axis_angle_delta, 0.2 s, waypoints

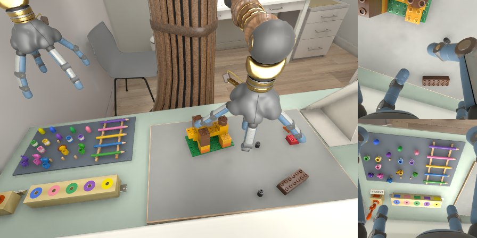R 586 -39 269, 0 0 -100, 0 100 0, 195, tips 0 -110 179, 109 0 179, 0 109 179, -109 0 179. L 410 565 138, 0 -2 -100, -94 -33 1, 54, tips 0 37 179, 144 0 159, 0 -37 178, -146 0 157. Base. Camera 807 642 595, -55 -45 -71, -56 82 -9

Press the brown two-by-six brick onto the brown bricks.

right position: 0.0 0.0 0.0; rotation: 0.73 0.65 -0.22 0.1
left position: 0.2 3.1 -0.5; rotation: 0.08 -0.01 1.00 8.8; gripper: 5.4; thumb: 0.0 -0.1 0.0; index: 0.2 0.0 -0.2; middle: 0.0 0.0 0.0; ring: 0.0 0.0 0.0
base: 0.0 0.0 0.0
